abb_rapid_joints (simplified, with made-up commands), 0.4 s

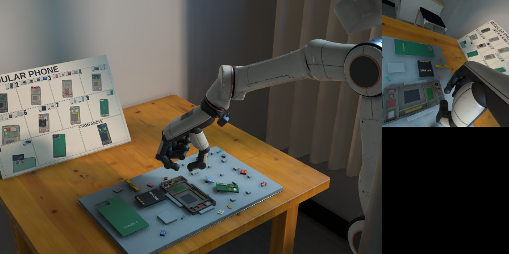R joints -17 7 110 23 49 -78, 550 251 805, -2 -4 -100, 51 86 -4, 8, tips 25 46 155, 25 88 157, 8 62 106, -14 57 94, -30 56 84. Torso joints 283. Camera -494 671 1511, 82 -35 -45, -39 -92 0
MoveAbsJ [-16.7,6.6,110.0,22.6,48.7,-77.8], v10, fine, tool0;
g_MoveTo 7.8;
Set_thumb [24.5,45.6,154.7];
Set_index [25.2,87.5,156.6];
Set_middle [8.5,61.8,105.5];
Set_ring [-14.1,57.0,93.8];
Set_little [-30.3,55.6,84.3];
Set_torso [283.4];

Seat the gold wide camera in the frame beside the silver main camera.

MoveAbsJ [-17.5,6.4,111.7,23.6,46.8,-77.3], v30, fine, tool0;
g_MoveTo 7.6;
Set_thumb [24.5,46.2,154.8];
Set_index [25.1,88.0,157.0];
Set_middle [8.4,62.0,105.2];
Set_little [-29.7,55.0,83.7];
